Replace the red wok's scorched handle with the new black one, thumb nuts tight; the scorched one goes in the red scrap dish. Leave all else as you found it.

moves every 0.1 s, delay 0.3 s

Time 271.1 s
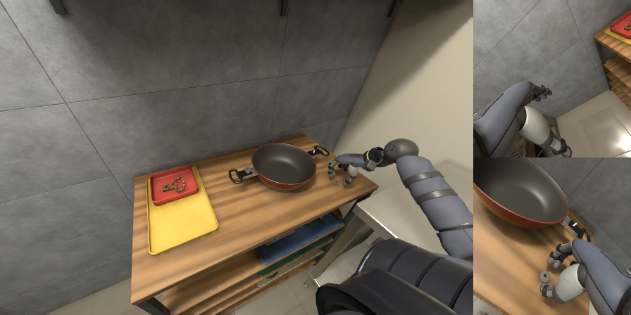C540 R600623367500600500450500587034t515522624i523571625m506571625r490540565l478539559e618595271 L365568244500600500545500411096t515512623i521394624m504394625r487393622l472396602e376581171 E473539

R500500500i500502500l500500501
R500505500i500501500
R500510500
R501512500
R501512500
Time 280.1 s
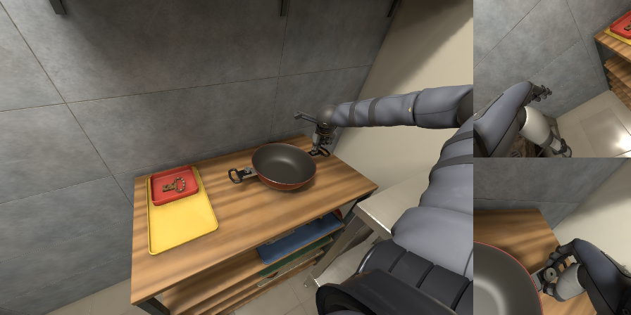C540 R583609397500600500542500591029t515525625i524568626m506570625r490541560l478540555e607529307 L365568244500600500545500411096t515512623i521394624m504394625r487393622l472396602e375581171 E473539

R501501500500467500500r500500502l501500502
R500500500500467500500
R501500500500466499500r500501501
R502501500500466499500r500501501
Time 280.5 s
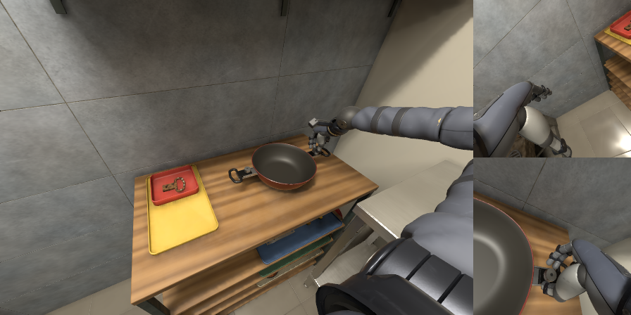C540 R584609397500600499488500599030t515524624i524569625m506570625r490539564l478539558e615541301 L365568244500600500545500411096t515512623i521394624m504394625r487393622l472396602e375581171 E473539

R501501499500465500500
R500499500500463500500
R499499501501462500500t500502500i500498500m500498500
R498500501501472501500t500505500i500495500m500495500
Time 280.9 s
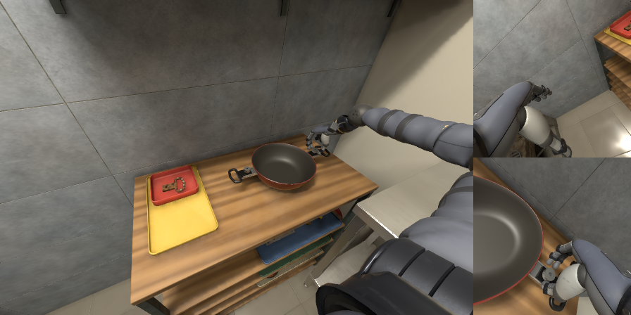C540 R584609397500600499441501581031t515524624i524570625m506570625r490540566l479539560e614546304 L365568244500600500545500411096t515512623i521394624m504394625r487393622l472396602e375581171 E473539

R498501500500486501500m500495500
R500500499500495500500t500502500i500495500m500495500
Ri500499500m500499500
Rt501507498i500498499m500498499r500500499l500500499
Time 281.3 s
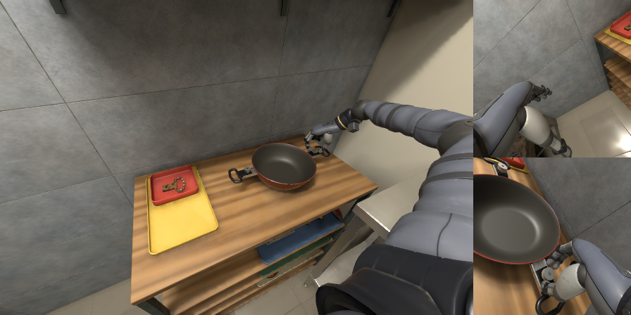C540 R584609397500600500412500548027t515526624i524568625m506568625r490540566l479539560e607544312 L365568244500600500545500411096t515512623i521394624m504394625r487393622l472396602e376581171 E473539

Rt501512497i499496499m500496498r500500497l500500497
Rt502517495i499493498m500494497l501500497
Rr500500497
R499499500500505500500t502516495i499493498m500494498r500500497l501501497
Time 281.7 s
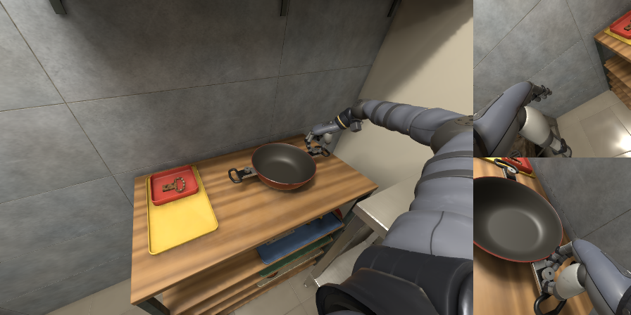C540 R584609397500600500410500543020t515528624i524563625m506564625r490540565l479539559e606544313 L365568244500600500545500411096t515512623i521394624m504394625r487393622l472396602e375581171 E473539

R500499500500520500500
R501500499500533499500t502515496r500500497
R501500499500537500500m499494498r500500497l500500498
R500500499500537500500i499492498l500500498e516508479
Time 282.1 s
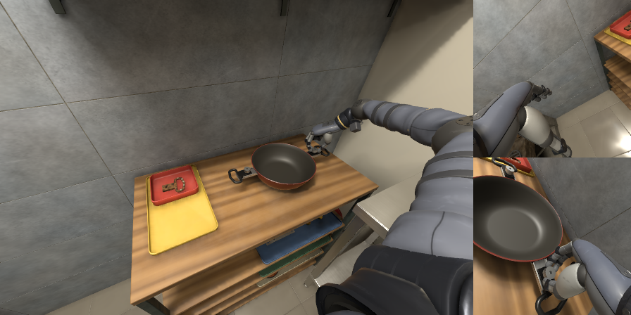C540 R584609397500600500411500546016t515531624i523563625m507562624r490540562l479539556e606544313 L365568244500600500545500411096t515512623i521394624m504394625r487393622l472396602e375581171 E473539

R499500500500536500500
R499499501501535500500r500501498l500501498e500476493
R500499501501533500500
R501499500500532500500
